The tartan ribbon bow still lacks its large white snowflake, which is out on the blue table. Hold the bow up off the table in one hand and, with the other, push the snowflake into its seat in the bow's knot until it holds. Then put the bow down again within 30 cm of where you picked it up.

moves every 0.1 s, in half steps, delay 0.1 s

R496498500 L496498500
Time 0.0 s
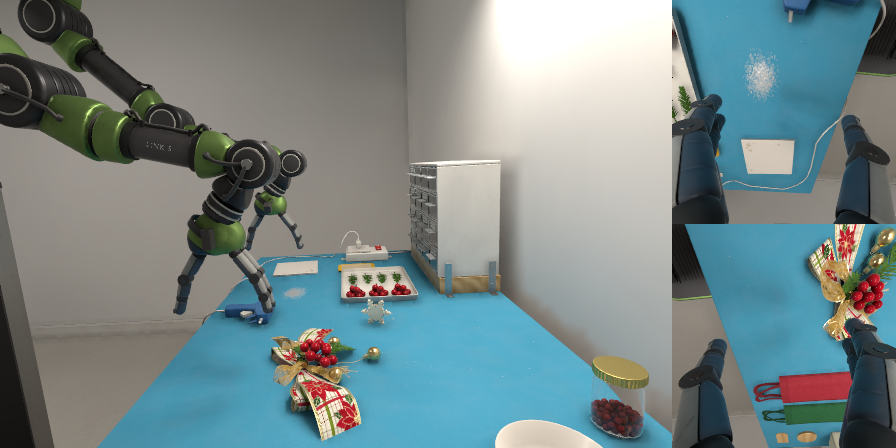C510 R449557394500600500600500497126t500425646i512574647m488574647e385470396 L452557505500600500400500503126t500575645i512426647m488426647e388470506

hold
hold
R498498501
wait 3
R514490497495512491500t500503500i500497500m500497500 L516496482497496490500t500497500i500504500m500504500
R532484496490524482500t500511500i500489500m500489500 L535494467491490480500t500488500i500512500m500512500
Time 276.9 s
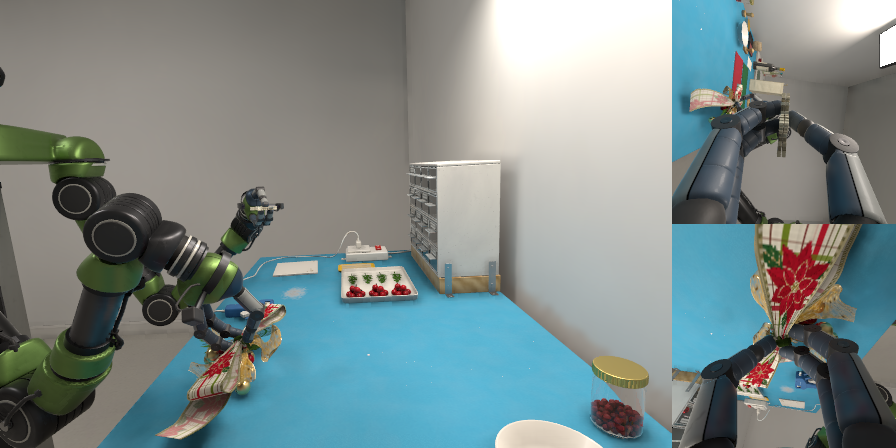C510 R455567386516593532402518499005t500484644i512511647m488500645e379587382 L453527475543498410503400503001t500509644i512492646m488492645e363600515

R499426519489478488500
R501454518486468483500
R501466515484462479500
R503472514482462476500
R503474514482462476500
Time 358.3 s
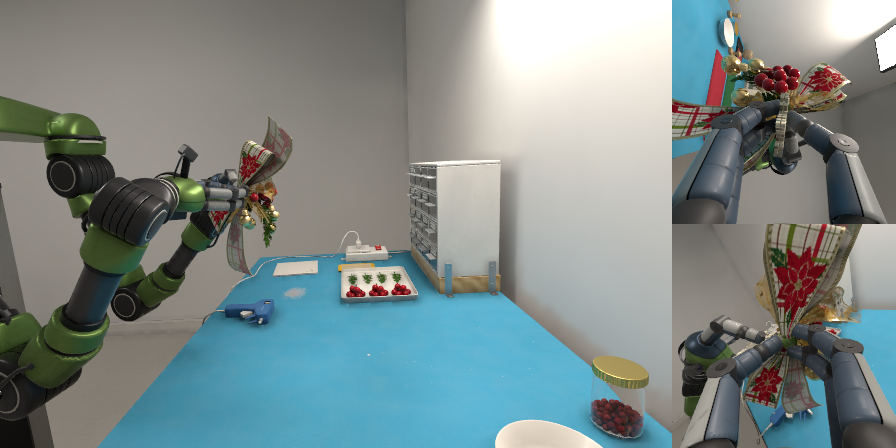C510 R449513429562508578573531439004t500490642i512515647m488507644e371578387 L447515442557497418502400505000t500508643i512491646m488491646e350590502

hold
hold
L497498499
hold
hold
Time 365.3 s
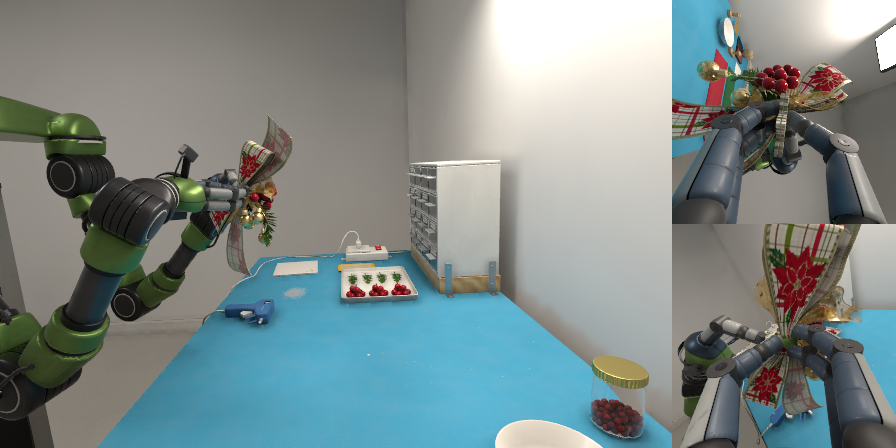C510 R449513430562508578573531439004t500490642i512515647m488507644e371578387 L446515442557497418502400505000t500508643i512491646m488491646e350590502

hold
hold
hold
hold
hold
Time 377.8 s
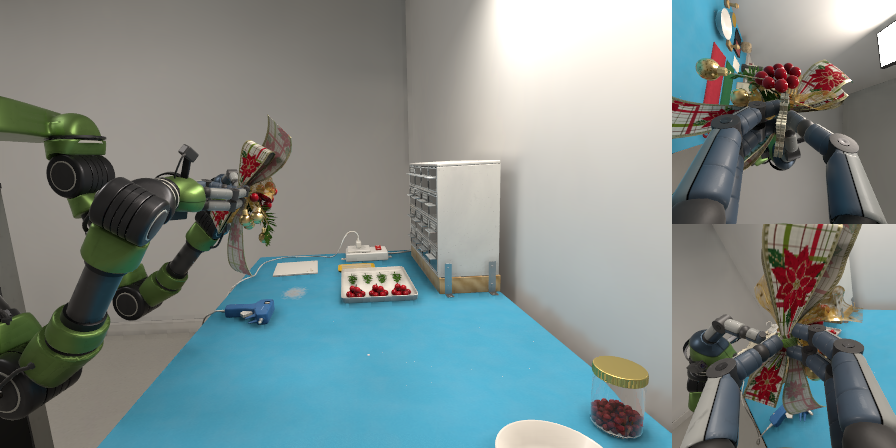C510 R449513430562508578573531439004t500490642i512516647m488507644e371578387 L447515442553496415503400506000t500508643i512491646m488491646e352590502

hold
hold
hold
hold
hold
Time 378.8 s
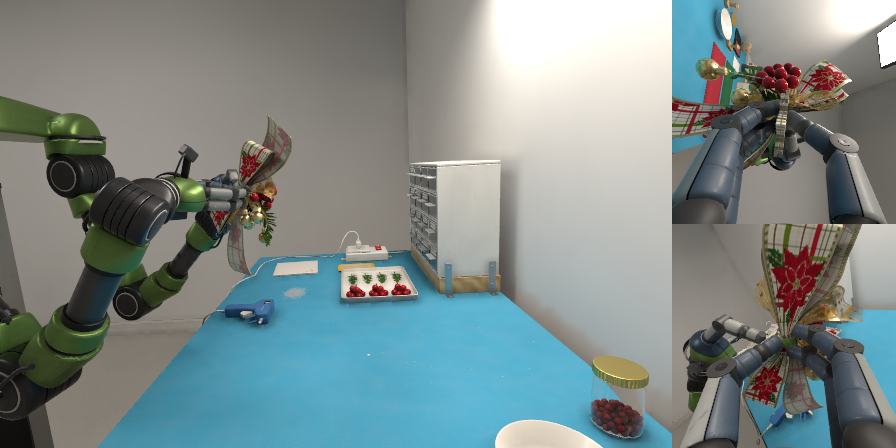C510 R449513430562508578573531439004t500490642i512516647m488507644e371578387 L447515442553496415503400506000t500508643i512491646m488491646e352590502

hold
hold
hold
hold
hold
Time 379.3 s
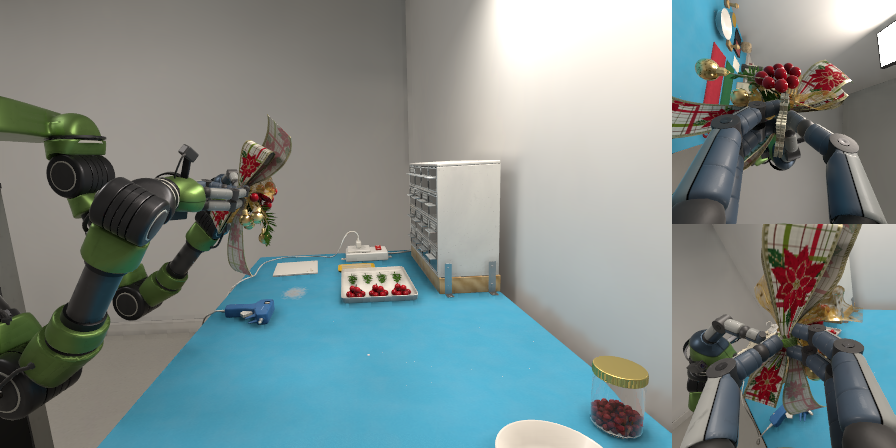C510 R449513430562508578573531439004t500490642i512516647m488507644e371578387 L447515442553496415503400506000t500508643i512491646m488491646e352590502

hold
hold
hold
hold
hold
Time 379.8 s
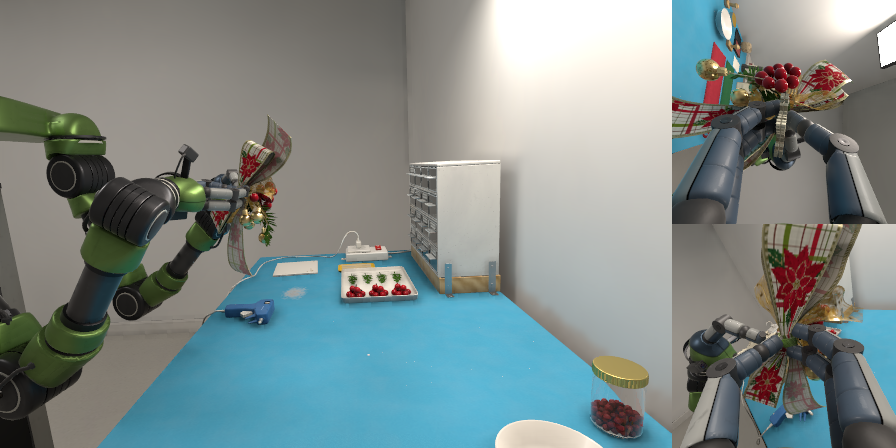C510 R449513430562508578573531439004t500490642i512516647m488507644e371578387 L447515442553496415503400506000t500508643i512491646m488491646e352590502

hold
hold
hold
hold
hold
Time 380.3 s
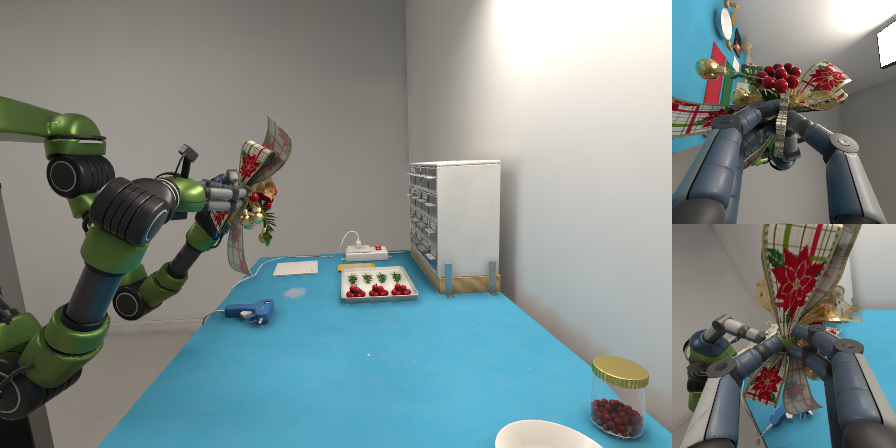C510 R449513430562508578573531439004t500490642i512516647m488507644e371578387 L447515442553496415503400506000t500508643i512491646m488491646e352590502

hold
hold
hold
hold
hold
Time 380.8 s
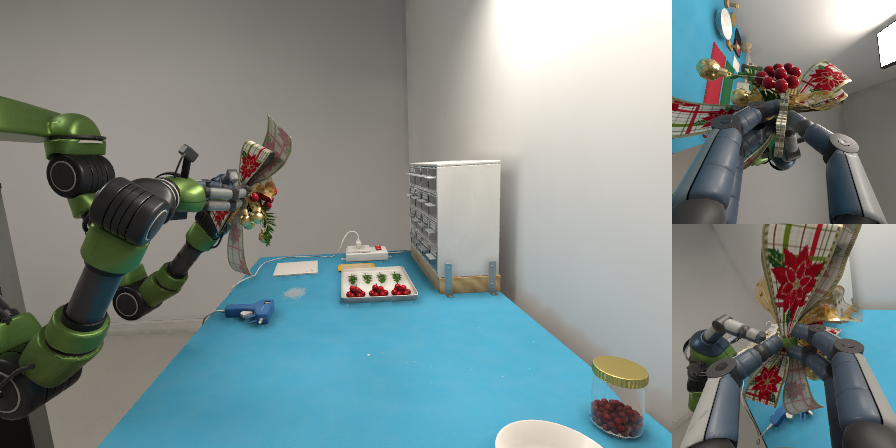C510 R449513430562508578573531439004t500490642i512516647m488507644e371578387 L447515442553496415503400506000t500508643i512491646m488491646e352590502

hold
hold
hold
hold
hold
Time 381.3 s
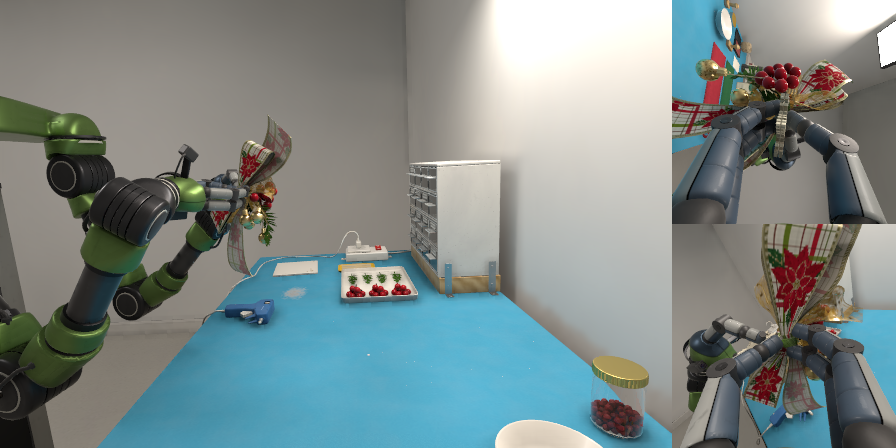C510 R449513430562508578573531439004t500490642i512516647m488507644e371578387 L447515442553496415503400506000t500508643i512491646m488491646e352590502

hold
hold
hold
hold
hold
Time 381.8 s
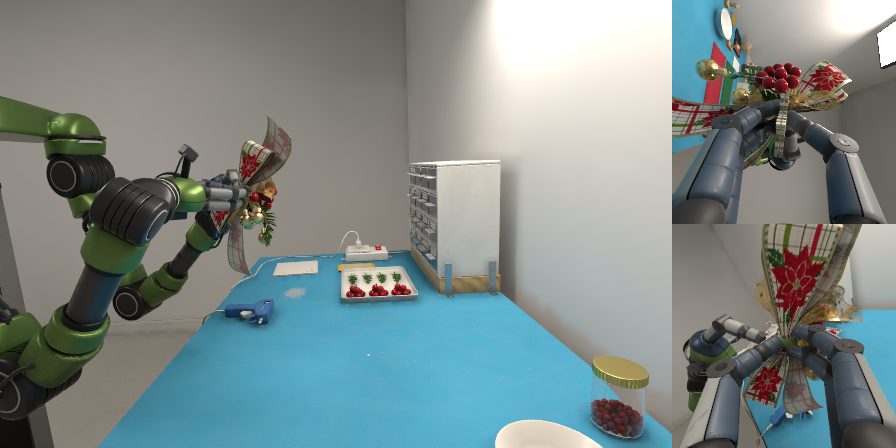C510 R449513430562508578573531439004t500490642i512516647m488507644e371578387 L447515442553496415503400506000t500508643i512491646m488491646e352590502

hold
hold
hold
hold
hold
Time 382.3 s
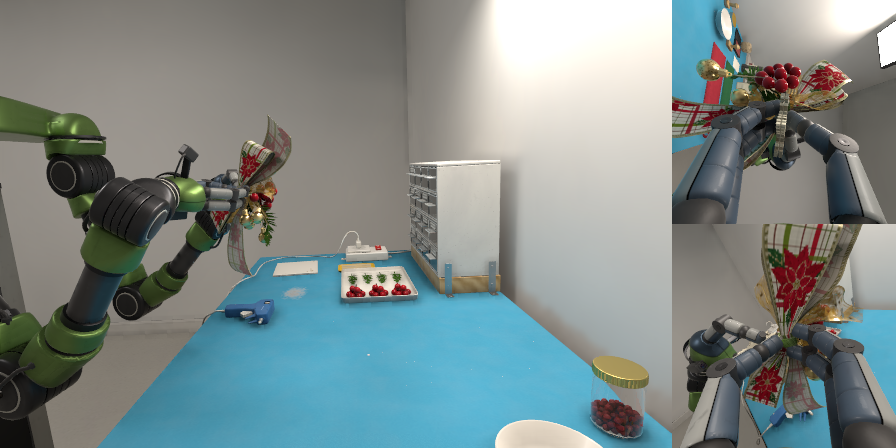C510 R449513430562508578573531439004t500490642i512516647m488507644e371578387 L447515442553496415503400506000t500508643i512491646m488491646e352590502

hold
hold
hold
hold
hold
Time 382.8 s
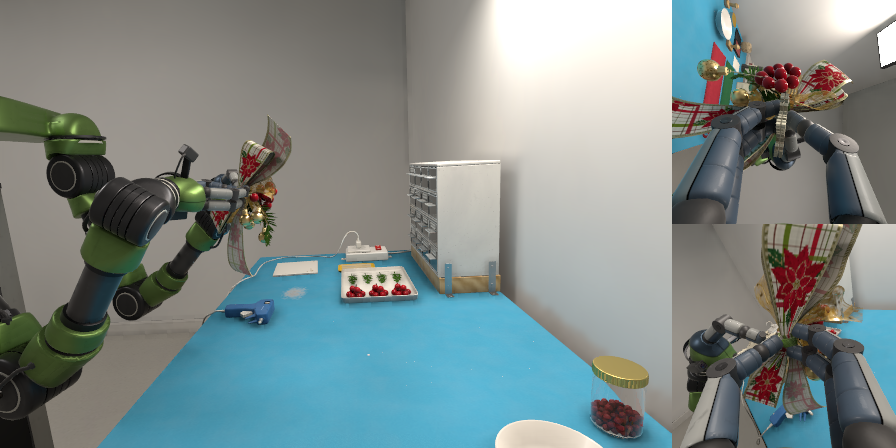C510 R449513430562508578573531439004t500490642i512516647m488507644e371578387 L447515442553496415503400506000t500508643i512491646m488491646e352590502

hold
hold
hold
hold
hold
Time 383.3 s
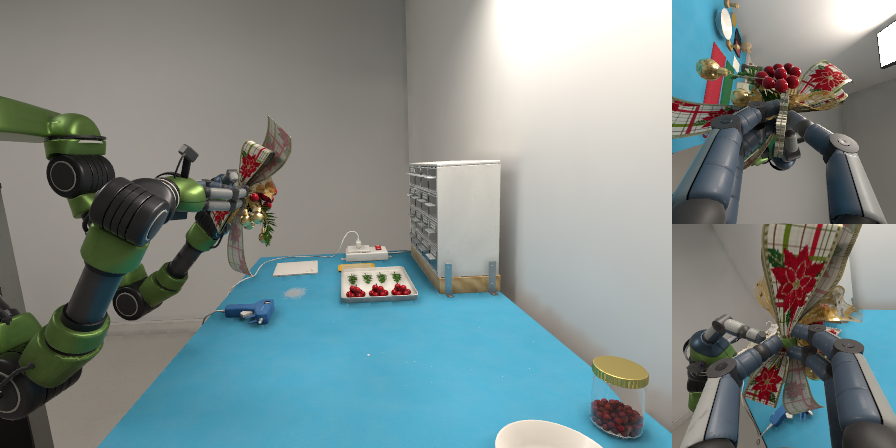C510 R449513430562508578573531439004t500490642i512516647m488507644e371578387 L447515442553496415503400506000t500508643i512491646m488491646e352590502

hold
hold
hold
hold
hold
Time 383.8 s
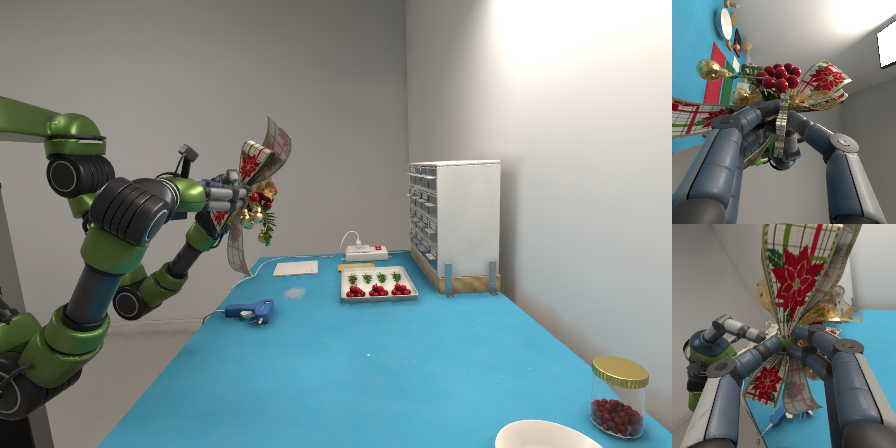C510 R449513430562508578573531439004t500490642i512516647m488507644e371578387 L447515442553496415503400506000t500508643i512491646m488491646e352590502

hold
hold
hold
hold
hold
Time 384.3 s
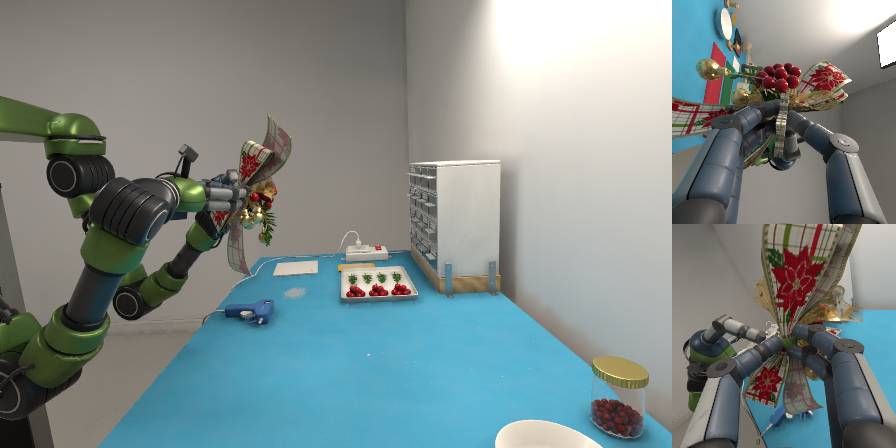C510 R449513430562508578573531439004t500490642i512516647m488507644e371578387 L447515442553496415503400506000t500508643i512491646m488491646e352590502

hold
hold
hold
hold
hold
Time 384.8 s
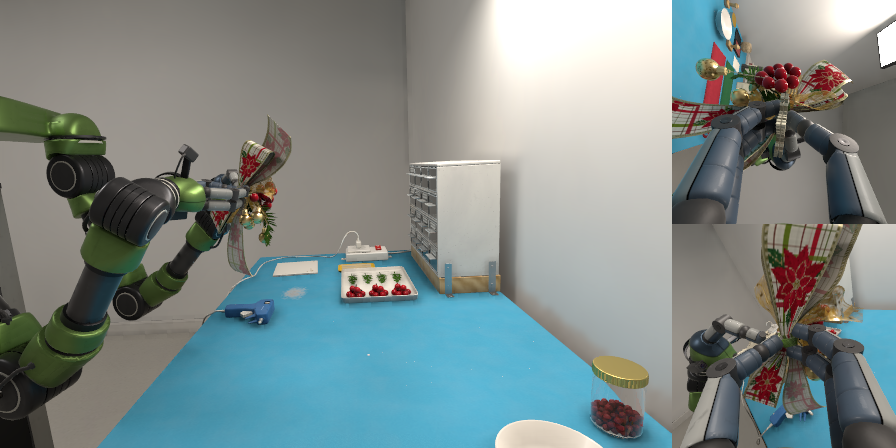C510 R449513430562508578573531439004t500490642i512516647m488507644e371578387 L447515442553496415503400506000t500508643i512491646m488491646e352590502

hold
hold
hold
hold
hold
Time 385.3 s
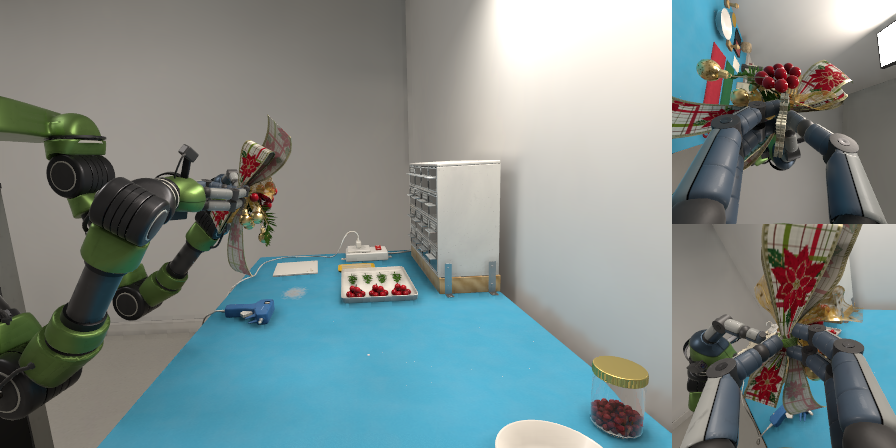C510 R449513430562508578573531439004t500490642i512516647m488507644e371578387 L447515442553496415503400506000t500508643i512491646m488491646e352590502

hold
hold
hold
hold
hold
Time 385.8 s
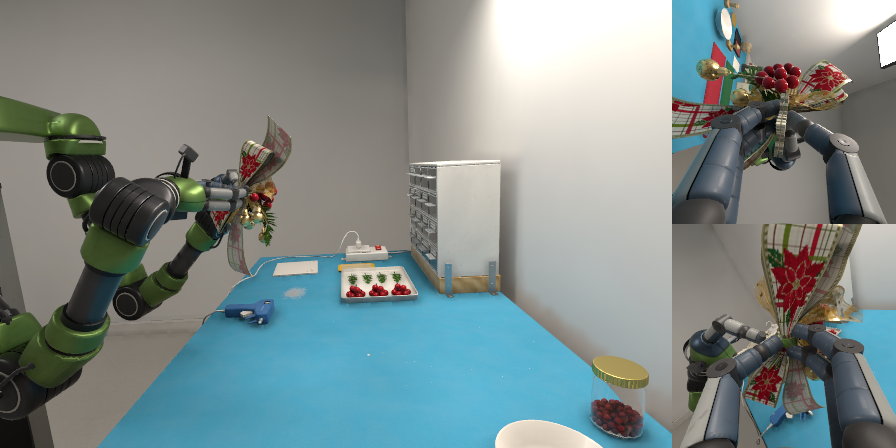C510 R449513430562508578573531439004t500490642i512516647m488507644e371578387 L447515442553496415503400506000t500508643i512491646m488491646e352590502

hold
hold
hold
hold
Lt500475484i500522488m500522488
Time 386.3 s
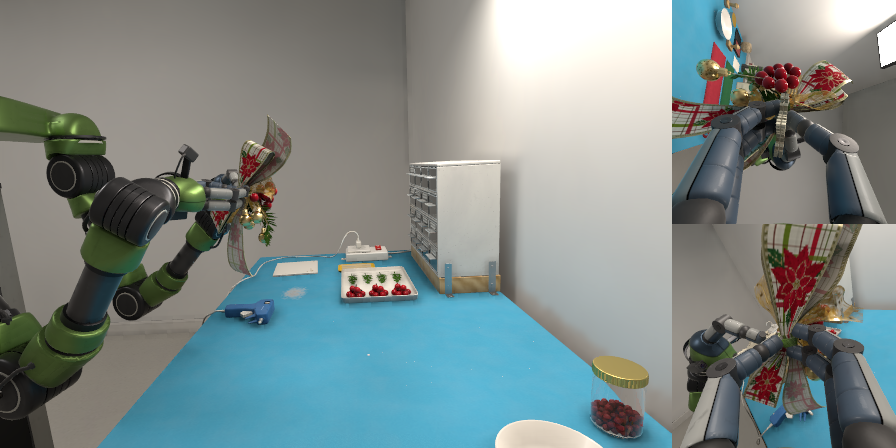C510 R449513430562508578573531439004t500490642i512516647m488507644e371578387 L447515442553496415503400506000t500508643i512491646m488491646e352590502

Lt500485492i500513494m500513494
L498498501t500499500i500501499m500502499
Lt500505502i500496501m500496501
Lt500505502i500496501
Lt500505501i500496501m500497500
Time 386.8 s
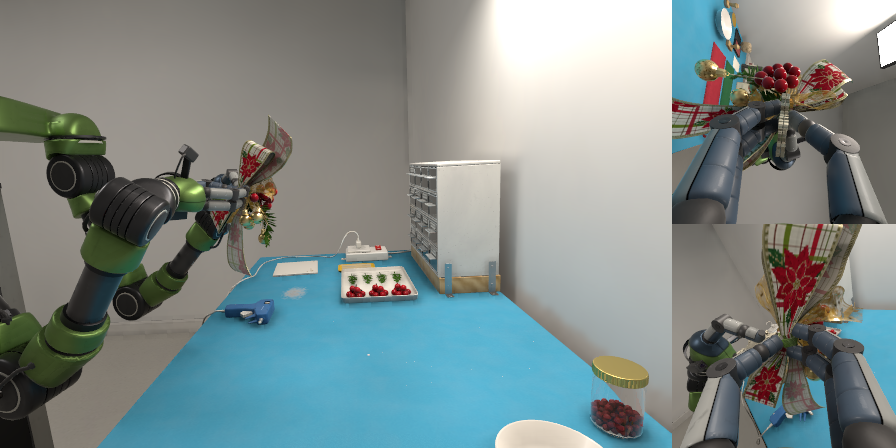C510 R449513430562508578573531439004t500490642i512516647m488507644e371578387 L447515442553496415503400506003t500510644i512490646m488490646e352590502

Lt500503501i500495501
Lt500501500
Lt500499500i500495502
Li500495502
Li500494502m500501500
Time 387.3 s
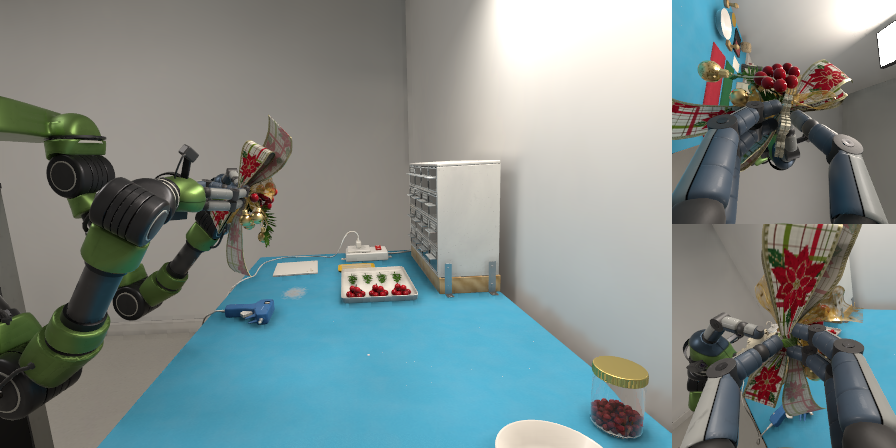C510 R449513430562508578573531439004t500490642i512516647m488507644e371578387 L447515442553496415503400506010t500515646i512489646m488487646e352590502

hold
Li500494502
hold
Li500494502
hold
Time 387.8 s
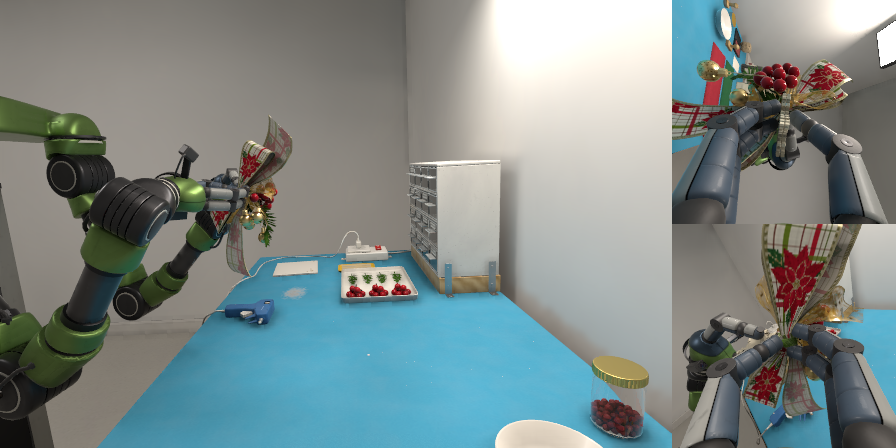C510 R449513430562508578573531439004t500490642i512516647m488507644e371578387 L447515442553496415503400506009t500514646i512488646m488487646e352590502

Li500493502
hold
hold
hold
hold
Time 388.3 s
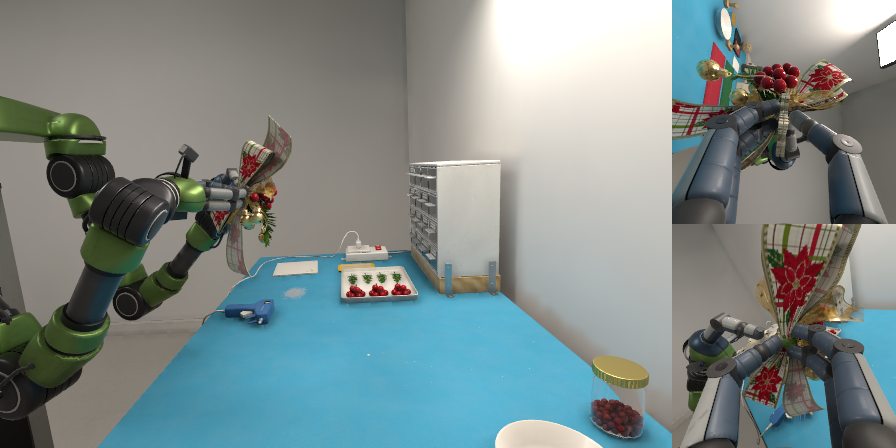C510 R449513430562508578573531439004t500490643i512516647m488507644e371578387 L447515442553496415503400506010t500514646i512488646m488487646e352590502

Li500493503
hold
hold
hold
hold
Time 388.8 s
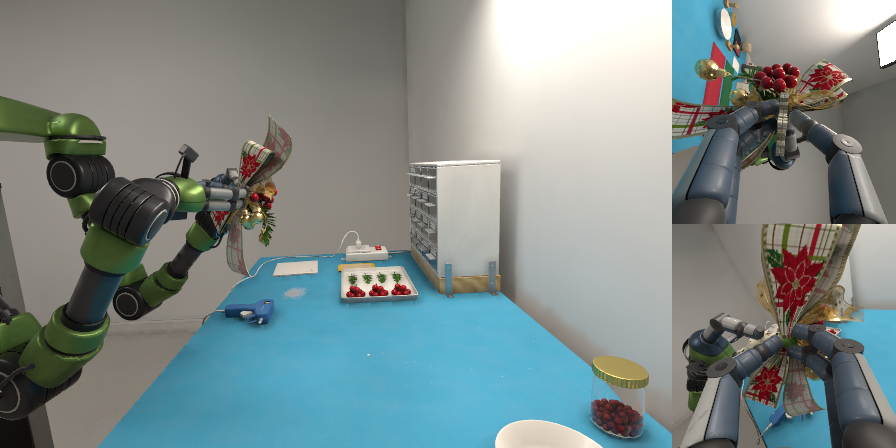C510 R449513430562508578573531439004t500490643i512516647m488507644e371578387 L447515442553496415503400506010t500514646i512487647m488487646e352590502

hold
hold
hold
hold
hold
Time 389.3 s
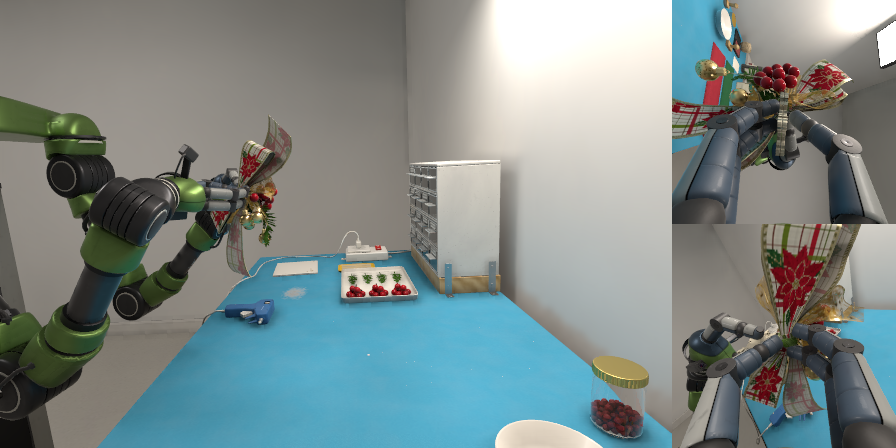C510 R449513430562508578573531439004t500490643i512516647m488507644e371578387 L447515442553496415503400506010t500514646i512487647m488487646e352590502

Li500493502
hold
hold
hold
hold
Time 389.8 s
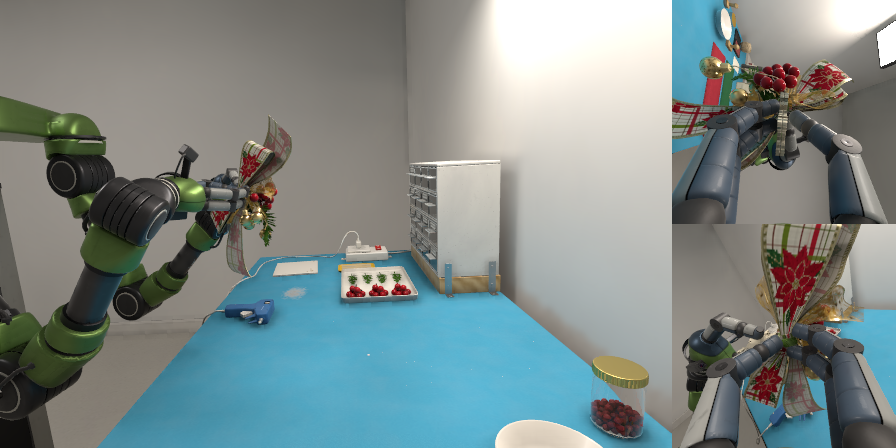C510 R449513430562508578573531439004t500490643i512516647m488507644e371578387 L447515442553496415503400506010t500514646i512487647m488487646e352590502

hold
hold
hold
hold
hold
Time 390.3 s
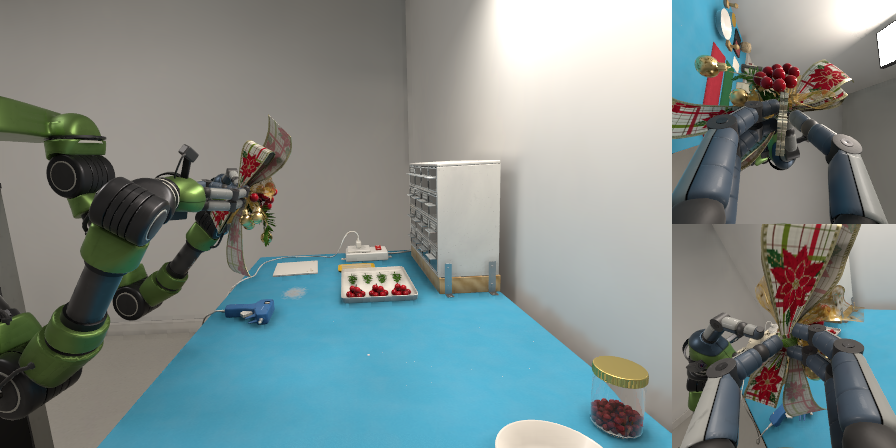C510 R449513430562508578573531439004t500490643i512516647m488507644e371578387 L447515442553496415503400506010t500514646i512487647m488487646e352590502

hold
hold
hold
Li500493501
hold
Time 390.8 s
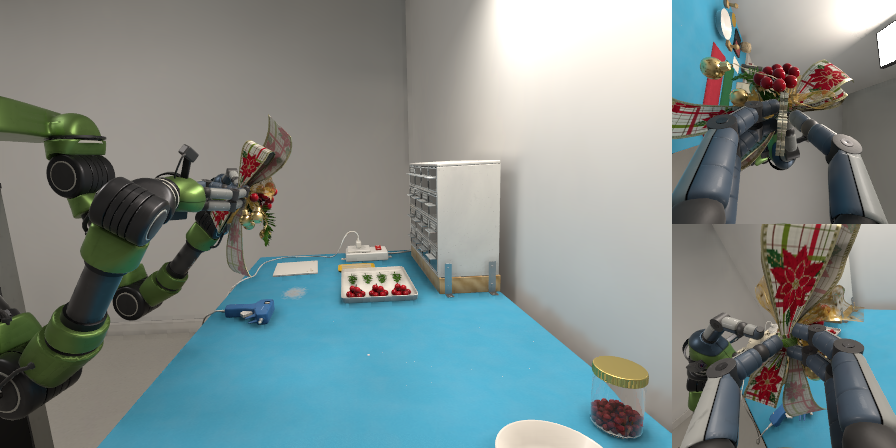C510 R449513430562508578573531439004t500490643i512516647m488507644e371578387 L447515442553496415503400506010t500514646i512487647m488487646e352590502

hold
hold
Li500494502
hold
Li500494503
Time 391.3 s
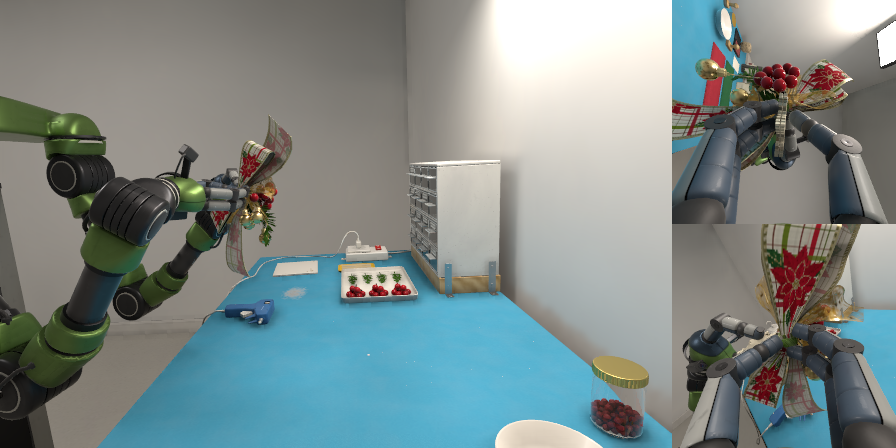C510 R449513430562508578573531439004t500490643i512516647m488507644e371578387 L447515442553496415503400506010t500514646i512486646m488487646e352590502

hold
hold
hold
hold
hold
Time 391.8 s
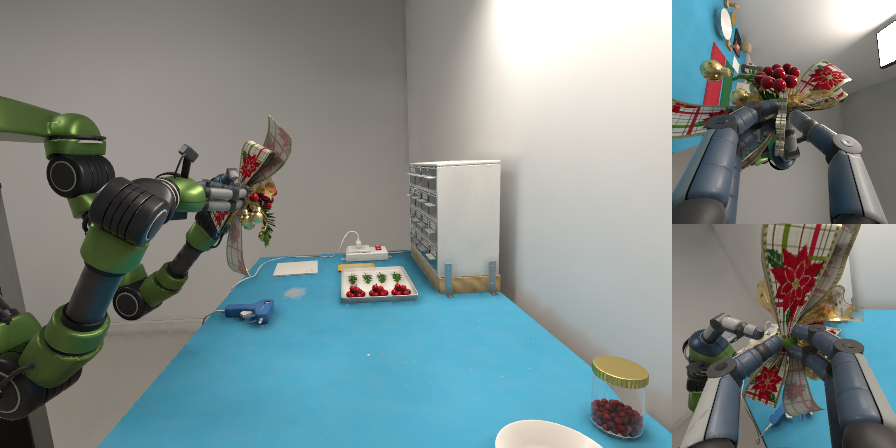C510 R449513430562508578573531439004t500490643i512516647m488507644e371578387 L447515442553496415503400506010t500514646i512487647m488487646e352590502

Li500495502
hold
hold
hold
hold
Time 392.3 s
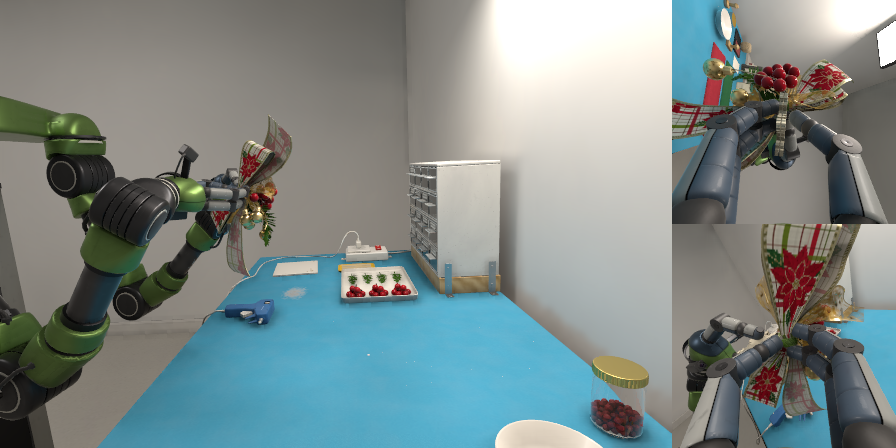C510 R449513430562508578573531439004t500490643i512516647m488507644e371578387 L447515442553496415503400506010t500514646i512487647m488487646e352590502

hold
hold
hold
hold
hold
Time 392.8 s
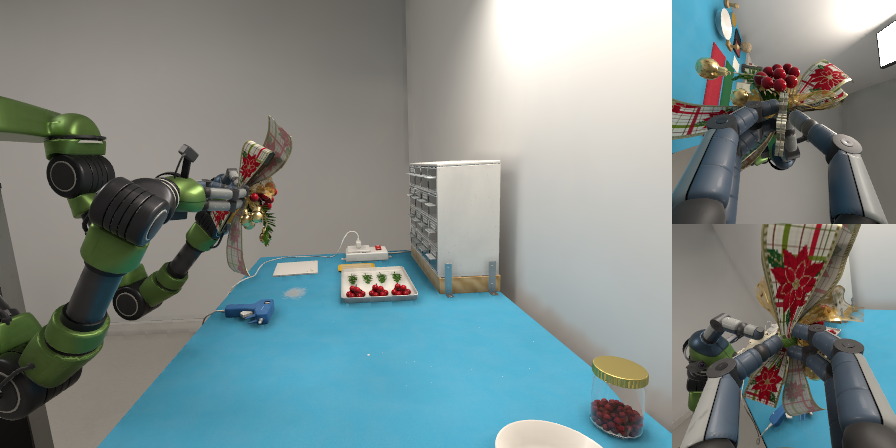C510 R449513430562508578573531439004t500490643i512516647m488507644e371578387 L447515442553496415503400506010t500514646i512487647m488487646e352590502

hold
hold
hold
hold
hold
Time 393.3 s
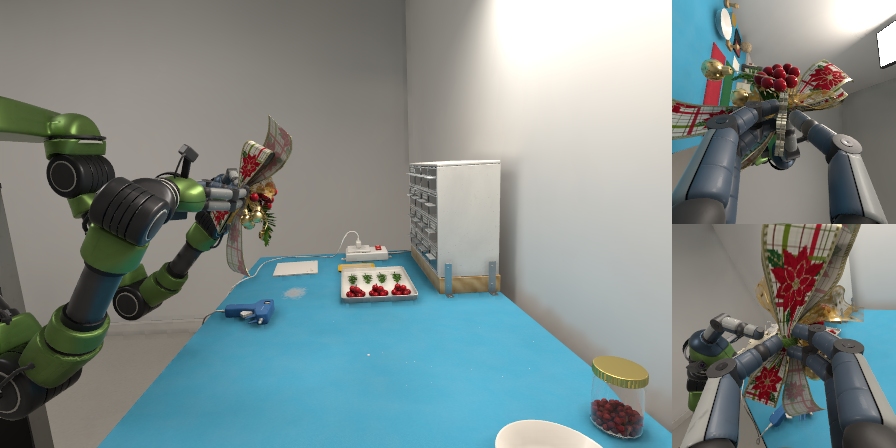C510 R449513430562508578573531439004t500490643i512516647m488507644e371578387 L447515442553496415503400506010t500514646i512487647m488487646e352590502

hold
hold
hold
hold
hold
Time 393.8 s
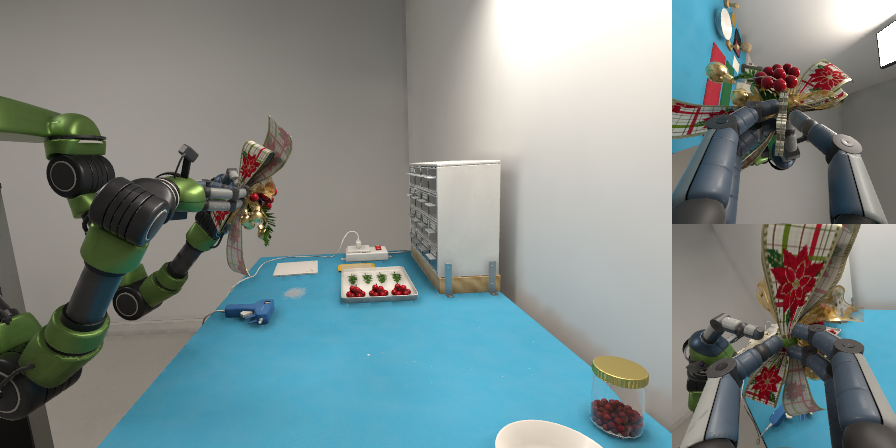C510 R449513430562508578573531439004t500490643i512516647m488507644e371578387 L447515442553496415503400506010t500514646i512487647m488487646e352590502

hold
hold
hold
hold
hold
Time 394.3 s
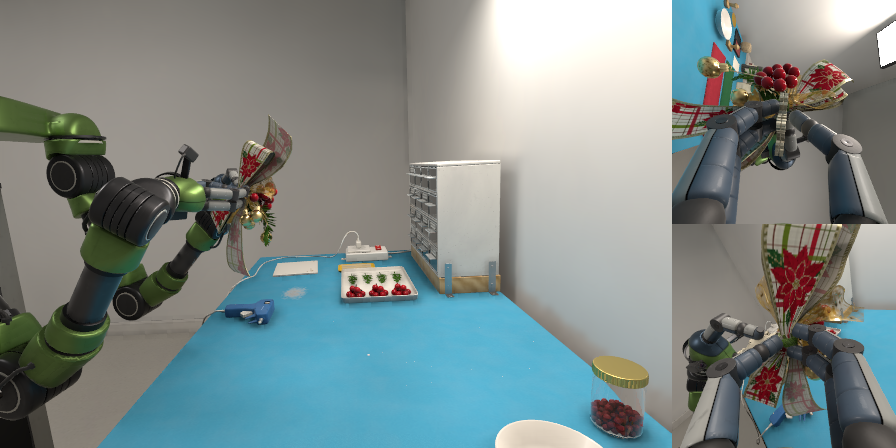C510 R449513430562508578573531439004t500490643i512516647m488507644e371578387 L447515442553496415503400506010t500514646i512487647m488487646e352590502

hold
hold
hold
hold
hold
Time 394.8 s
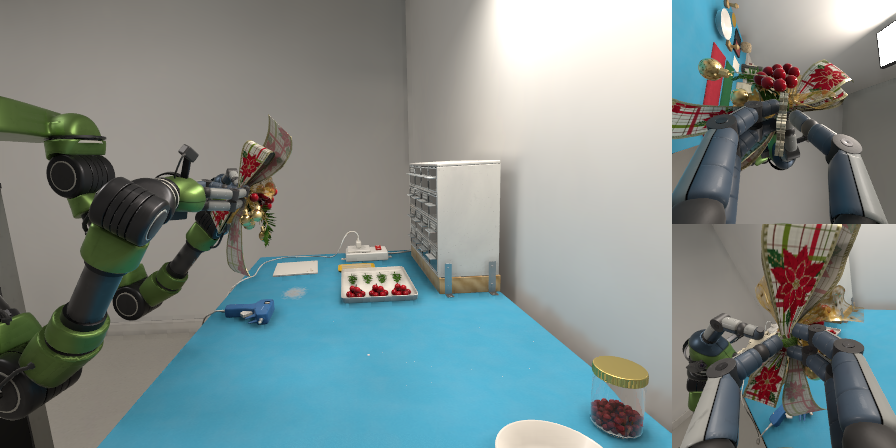C510 R449513430562508578573531439004t500490643i512516647m488507644e371578387 L447515442553496415503400506010t500514646i512487647m488487646e352590502

hold
hold
hold
hold
hold
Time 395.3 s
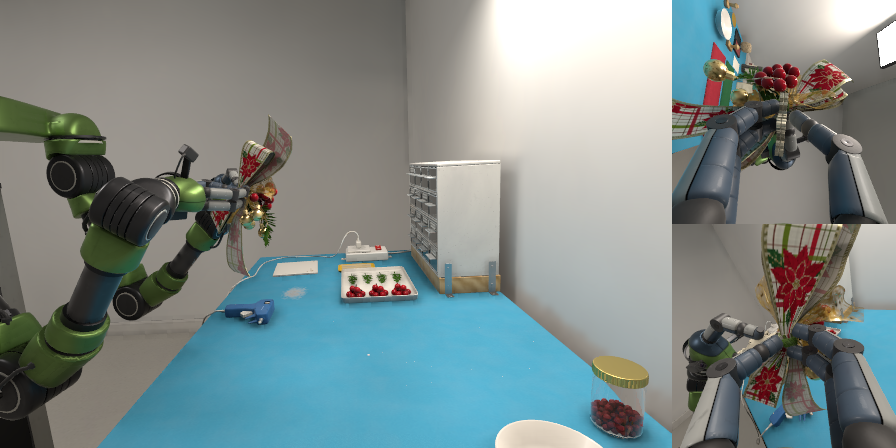C510 R449513430562508578573531439004t500490643i512516647m488507644e371578387 L447515442553496415503400506010t500514646i512487647m488487646e352590502

hold
hold
hold
hold
hold
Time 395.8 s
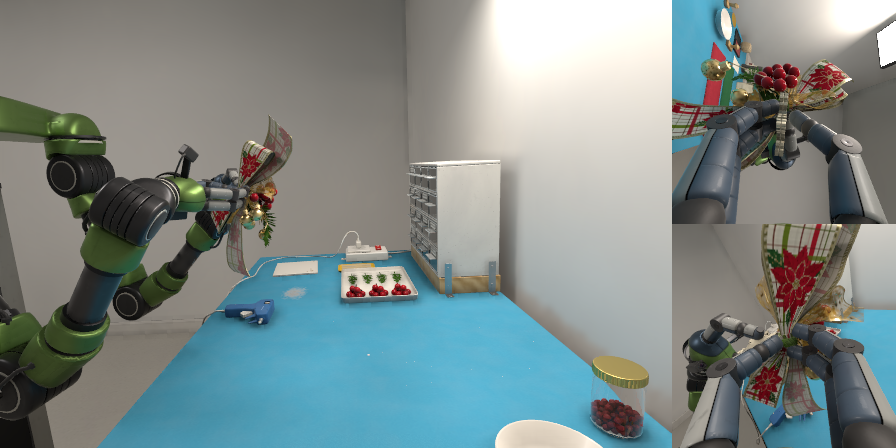C510 R449513430562508578573531439004t500490643i512516647m488507644e371578387 L447515442553496415503400506010t500514646i512487647m488487646e352590502

hold
hold
hold
hold
hold
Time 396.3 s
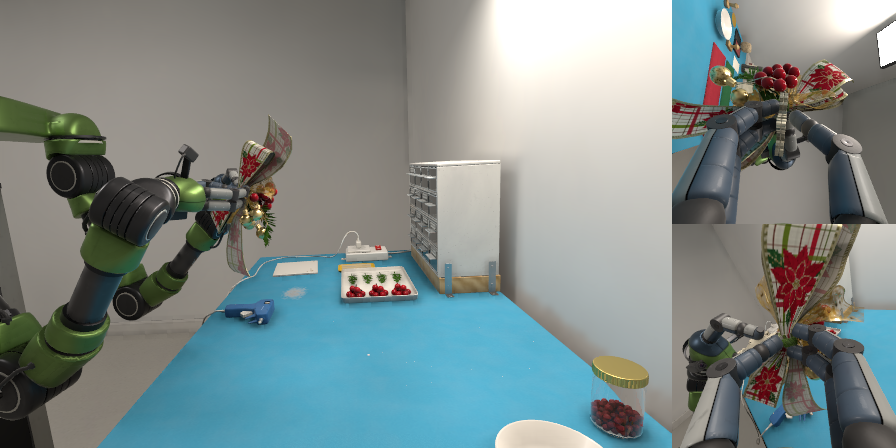C510 R449513430562508578573531439004t500490643i512516647m488507644e371578387 L447515442553496415503400506010t500514646i512487647m488487646e352590502

hold
hold
hold
L498498501
L496498502
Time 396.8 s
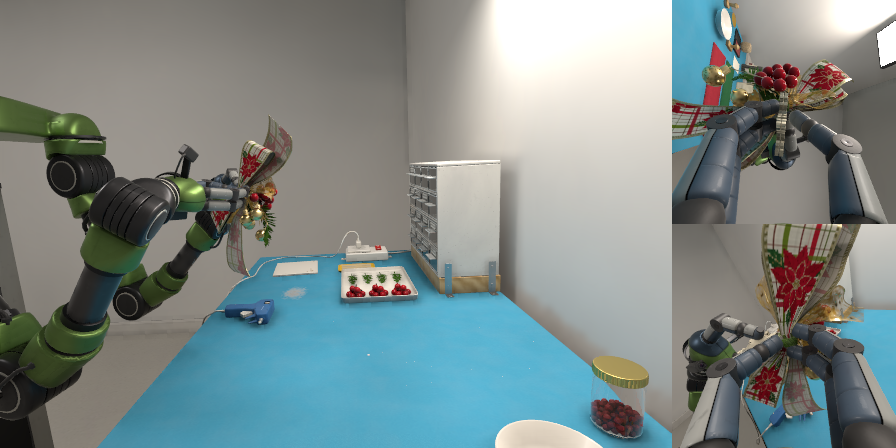C510 R449513430562508578573531439004t500490643i512516647m488507644e371578387 L447515442553496415503400506010t500514646i512487647m488487646e352590502

L495498503
L494498506
L495500507
L495500507
Li500498501
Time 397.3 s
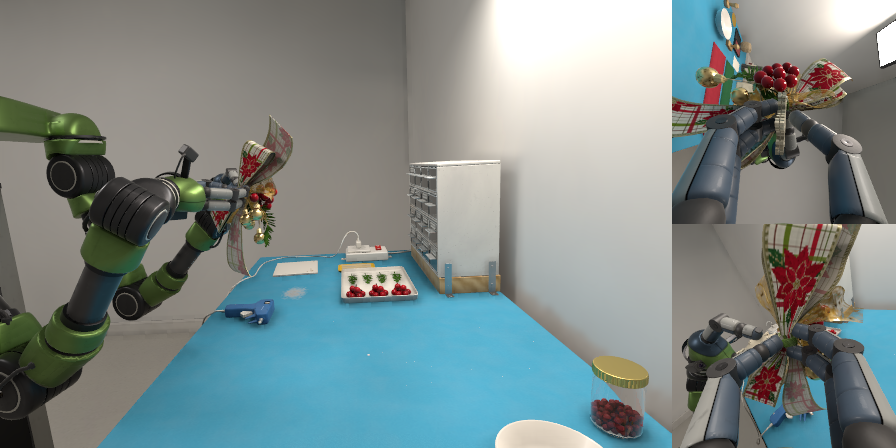C510 R449513430562508578573531439004t500490642i512516647m488507644e371578387 L446515443553496415503400506011t500514646i512484648m488487646e351590502

Li500503499
Li500504498
Li500504498
hold
hold
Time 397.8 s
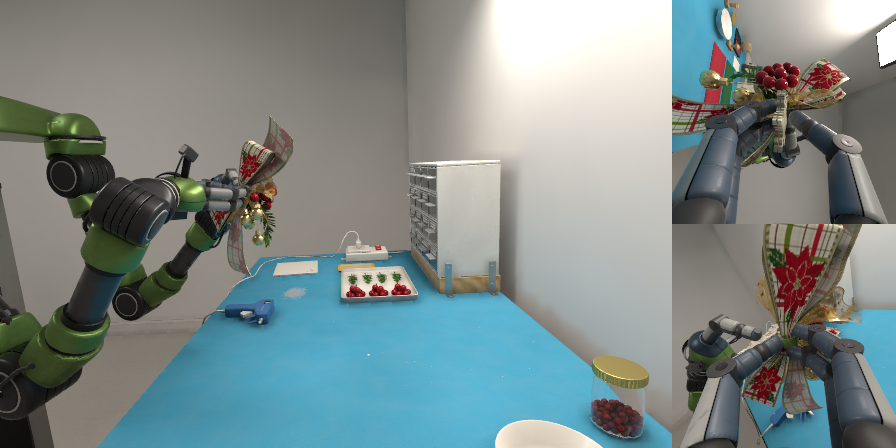C510 R449513430562508578573532439004t500491642i512516647m488507644e371578387 L446515443553496415503400506011t500514646i512486647m488487646e351590502

hold
hold
hold
hold
hold
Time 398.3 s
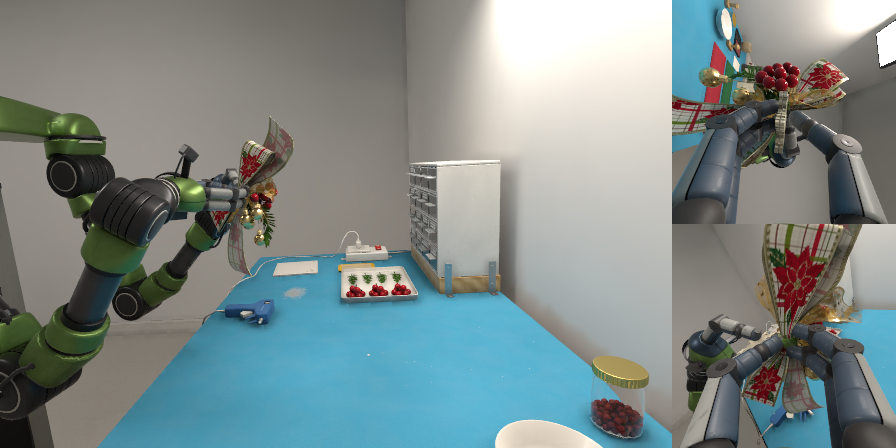C510 R449513430562508578573532439004t500491642i512516647m488507644e371578387 L446515443553496415503400506010t500514646i512486647m488487646e351590502

hold
hold
hold
hold
hold
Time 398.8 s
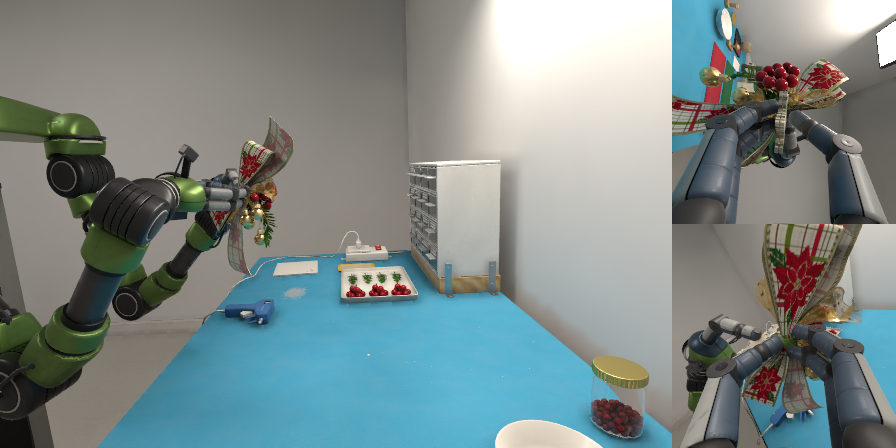C510 R449513430562508578573532439004t500491642i512516647m488507644e371578387 L446515443553496415503400506010t500514646i512486647m488487646e351590502

hold
hold
hold
hold
hold
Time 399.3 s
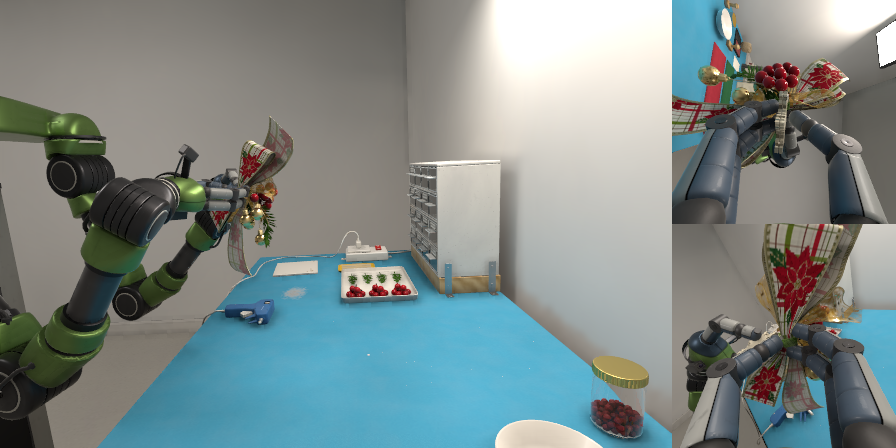C510 R449513430562508578573532439004t500491642i512516647m488507644e371578387 L446515443553496415503400506010t500514646i512486647m488487646e351590502

hold
hold
hold
hold
hold
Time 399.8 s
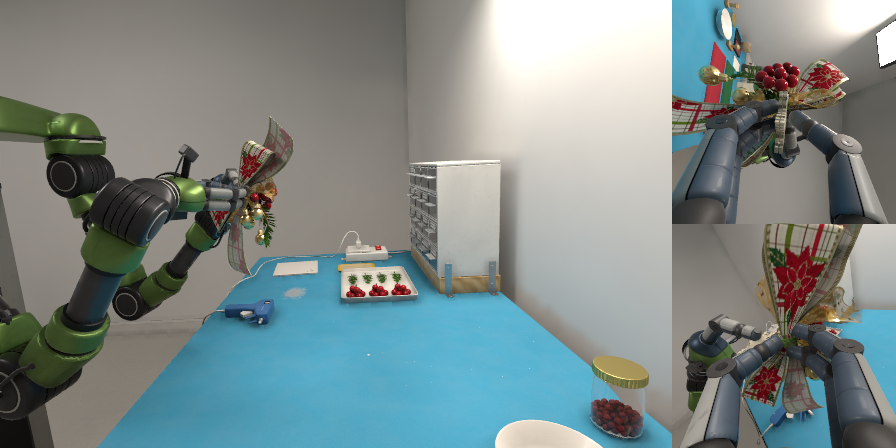C510 R449513430562508578573532439004t500491642i512516647m488507644e371578387 L446515443553496415503400506010t500514646i512486647m488487646e351590502

hold
hold
hold
hold
hold
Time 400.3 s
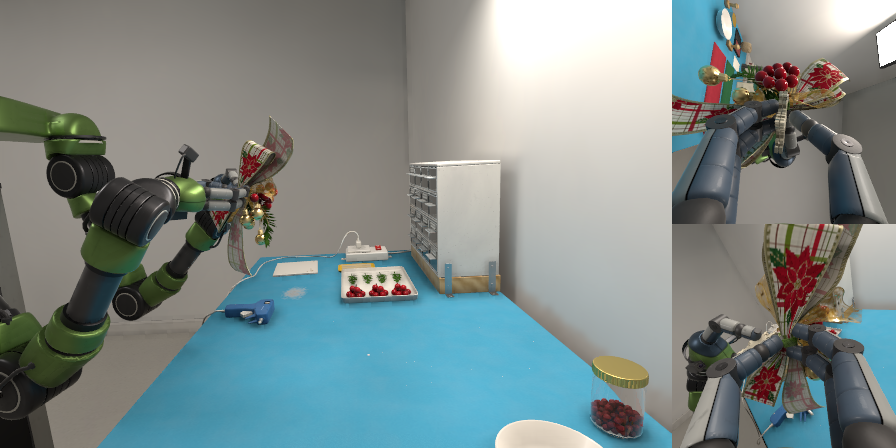C510 R449513430562508578573532439004t500491642i512516647m488507644e371578387 L446515443553496415503400506010t500514646i512486647m488487646e351590502

hold
hold
hold
hold
hold
